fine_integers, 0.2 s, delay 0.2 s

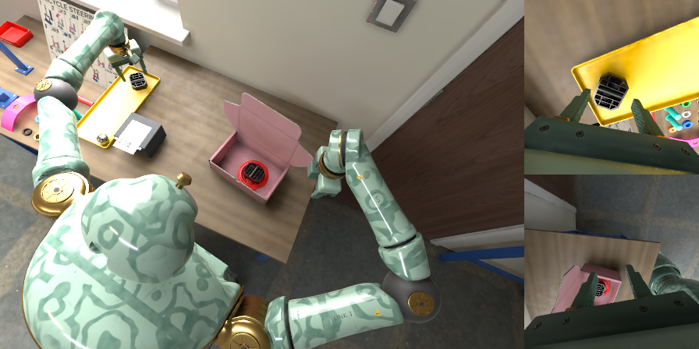R 497 -213 1008, -1 -1 -100, -88 -47 1, 50. L 574 584 837, -1 0 -100, -91 41 1, 73. Base. Camera 191 -155 1641, 36 12 -93, 53 -84 10
49732,-21299,100776,26855,-16026,-80,4988,57388,58403,83719,17031,-26322,-32,7285,0,0,0

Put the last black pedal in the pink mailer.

49720,-21306,100771,26855,-16024,-83,4988,57446,58136,80118,15673,-27135,-56,7285,2,-6,1
